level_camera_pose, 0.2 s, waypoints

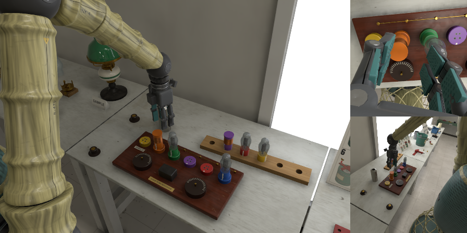R -80 667 834, -1 100 0, 57 1 -82, 49. Camera 852, -3 62 79, 100 5 0
R480667458499600500557501418049

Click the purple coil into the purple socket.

R491666459500600500549500413049
